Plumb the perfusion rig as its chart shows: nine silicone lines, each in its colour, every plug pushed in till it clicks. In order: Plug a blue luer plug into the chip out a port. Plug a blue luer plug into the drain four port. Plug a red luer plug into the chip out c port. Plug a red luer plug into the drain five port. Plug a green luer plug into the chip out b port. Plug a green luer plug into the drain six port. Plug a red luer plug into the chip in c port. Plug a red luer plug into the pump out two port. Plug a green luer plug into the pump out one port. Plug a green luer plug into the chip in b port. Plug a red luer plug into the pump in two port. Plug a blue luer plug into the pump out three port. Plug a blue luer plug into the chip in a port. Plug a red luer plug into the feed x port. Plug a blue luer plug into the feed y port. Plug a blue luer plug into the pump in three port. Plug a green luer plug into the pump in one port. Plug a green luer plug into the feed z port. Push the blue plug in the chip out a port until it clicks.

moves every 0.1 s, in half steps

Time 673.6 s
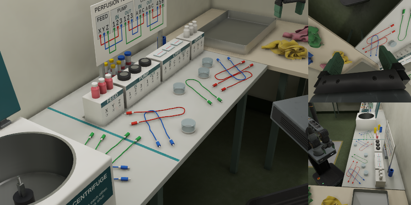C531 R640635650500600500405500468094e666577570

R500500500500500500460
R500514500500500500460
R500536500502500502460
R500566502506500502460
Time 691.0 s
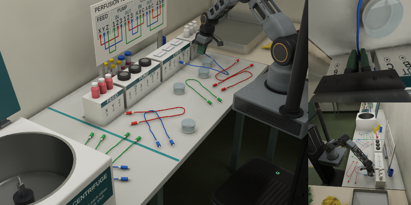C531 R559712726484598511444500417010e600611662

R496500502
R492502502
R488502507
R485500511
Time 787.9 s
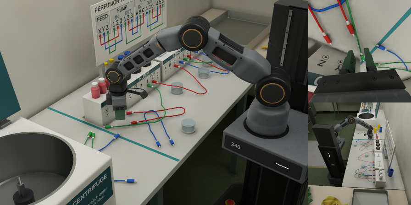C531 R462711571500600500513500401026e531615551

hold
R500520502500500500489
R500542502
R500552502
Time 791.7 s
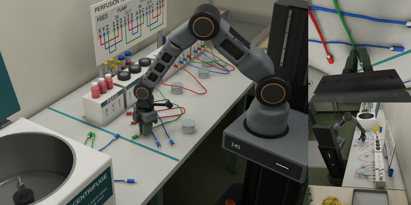C531 R487720559500600500553500415015e538603546

R500448500
R502448500
R502466500
hold
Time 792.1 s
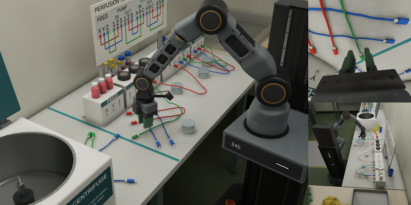C531 R488711559500600500553500415026e543598545

hold
hold
hold
R494486496496494504500
R488472493491488513500
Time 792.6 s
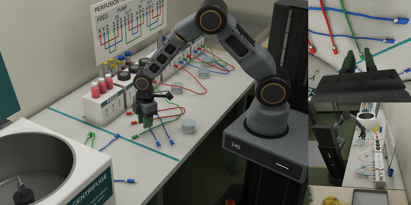C531 R487711558499600499554500416026e543597545

R479468489487482519500
R473478485485480519500
R473496487489486515500
R479510491492492508500
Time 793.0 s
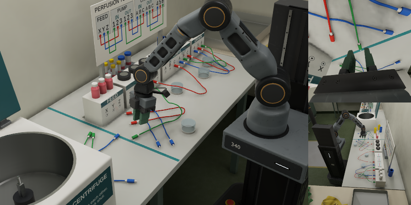C531 R482706556487599489564500423026e546596546

R490514495
R496512498
hold
hold
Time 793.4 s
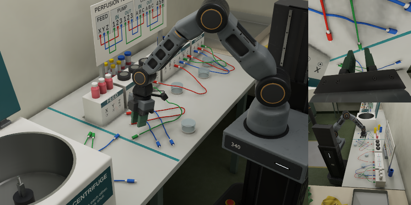C531 R481708555486598487565499424026e544597546

hold
R498518496
R494538494
R492554494
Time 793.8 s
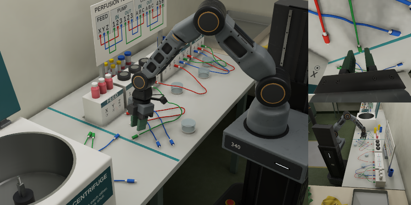C531 R480712554486598487565499424026e542599546

R492554494500502502500
R494544496
R496530498
R498518498
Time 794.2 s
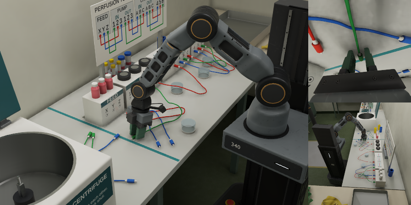C531 R479722554485598488564500424026e536605547

R500512498
hold
R500510498500500500473
hold
hold
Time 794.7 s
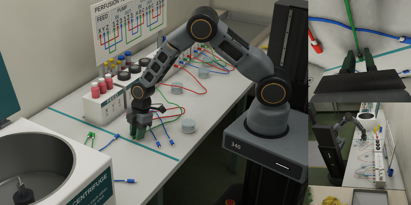C531 R479722554485598488564500424026e536605547

hold
hold
R496510502
hold
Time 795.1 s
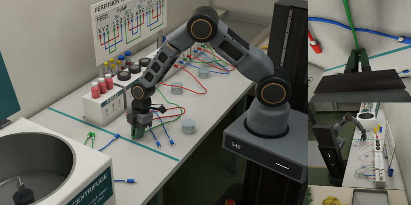C531 R479722553485598487565500424010e536605547

hold
hold
hold
R504490506
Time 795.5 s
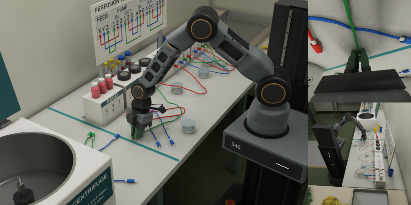C531 R479722554485598487565500424010e536605547

R513468517
R534450544
R556444571500502500500
R567450590500512500500
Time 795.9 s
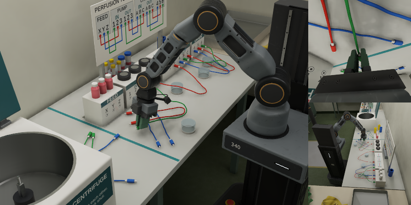C531 R485714562485598488564500423010e544598551

R572460598500526498500
R570470604500538498500
R564476611500546498500
R556484615502550500500
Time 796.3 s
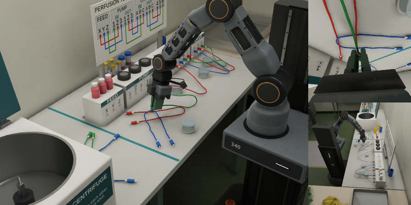C531 R498707581483598490547500412010e555593558

R553490617502556500500
R549494619500558498500
R545498622500560498500
R543500622500560500500
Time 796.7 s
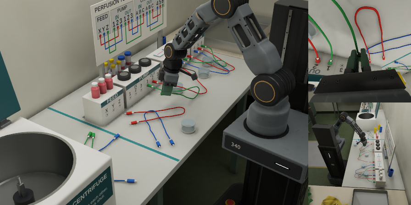C531 R510705608481598499504499400010e560594568

R543500622502560500500
R545500624502558500500
R543500622502554500500
R543500624500548500500
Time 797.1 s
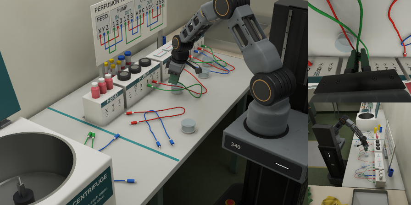C531 R519705634482598507463500407010e564599578

R545500626500540500500
R543502624502526500500
R541506618502514500500
R526518601
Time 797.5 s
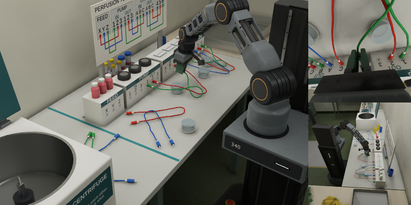C531 R528705660484598510445500417010e567610590

R508532580
R489534551
R477528527
R479516513
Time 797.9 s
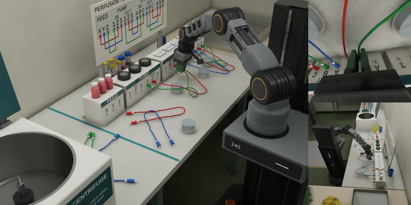C531 R527712672484598510444500417010e566622598

R484506509
hold
hold
hold
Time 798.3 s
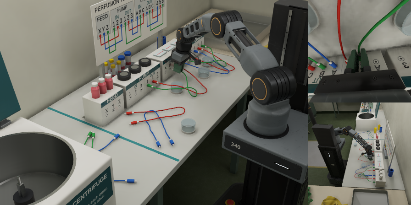C531 R525712673484598511444500417010e565625599

R500500500
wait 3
R492500504
R486500507
R482500509
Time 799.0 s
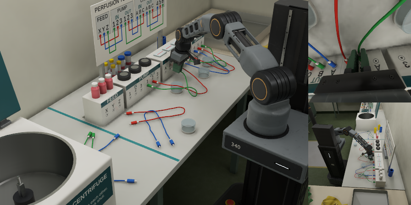C531 R524713674484598511444500417010e564626599

R485500511
R490500507
hold
hold
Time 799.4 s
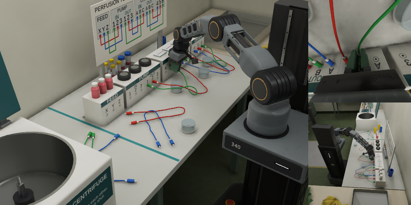C531 R522712675484598510444500417010e563629600

R485500511
R473500518
R471500518
R477502515
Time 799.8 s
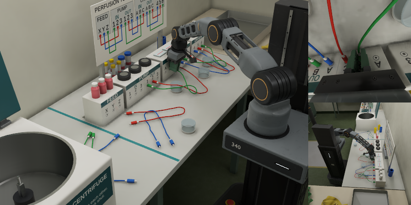C531 R521712676485599509445499417010e562633601

hold
R481502515
R488502507
R500502500
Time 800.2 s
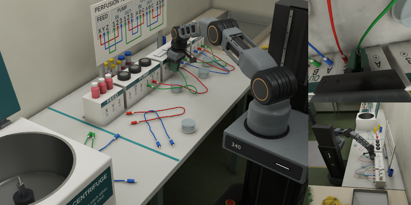C531 R521712676486599509445499417010e562633600

R502502498
R502500498
R502500498
hold
R500500498500500500510
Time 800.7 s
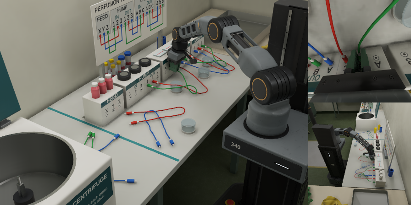C531 R521713676484598511444500417010e563630600

R500500500500500500509
R500496498498500500516
R506478492
R507460478500498500500
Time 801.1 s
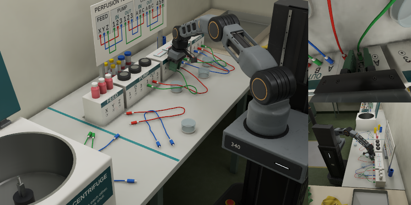C531 R521710675484598510444500417026e563629599

R495456444502492500500
R477466409500486500500
R464480388500480498500
R457494382500474498500
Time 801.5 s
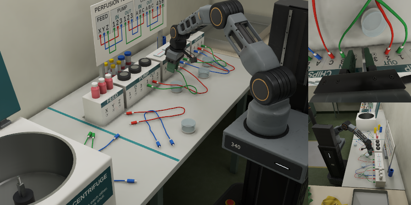C531 R516704656483598509454501411026e562612590

R451502383498468500500
R447504383498464500500
R447504383500462500500
R445504383500460500500
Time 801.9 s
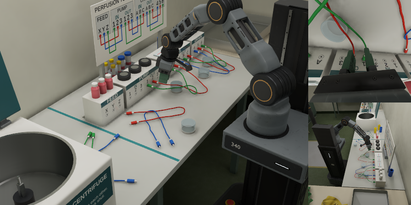C531 R505704631481598505479501402026e558603579

R446504385498460500500
R444504387498460500500
R446506387500462500500
R446506385500464500500
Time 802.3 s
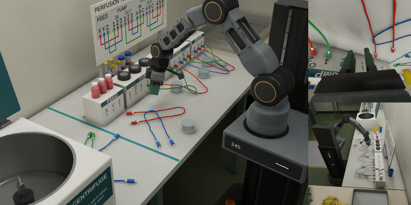C531 R494705607481598499507501400026e553599569

R446508387498466500500
R446508391498468500500
R453508402500474500500
R461508416500482500500
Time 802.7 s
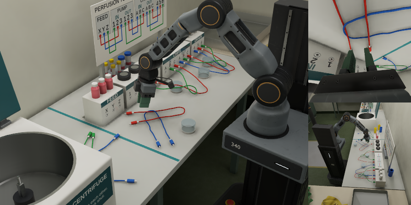C531 R483707585482598495528501404026e547599559

R471506440498490500500
R480504459498494500500
R489506481
R498508492
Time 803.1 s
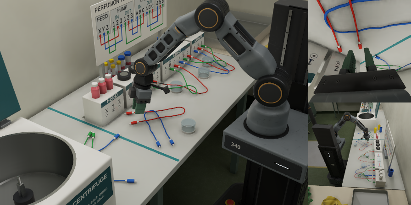C531 R480708577482598494532500405026e544600555

R500506500
hold
hold
hold
R498516498500502500500
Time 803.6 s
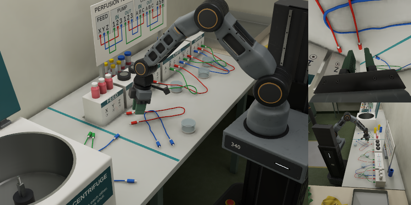C531 R480709577482598494532500405026e544600555

R496536498500504500500
R492548498500504500500
R492550498500504502500
R494540498
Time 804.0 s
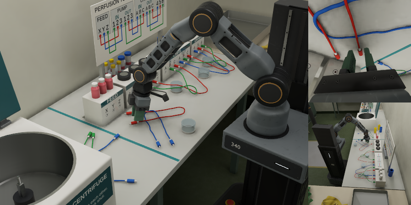C531 R479716577482598494529500404026e540605557

R498528498
R498516500
R500510500
R500506500
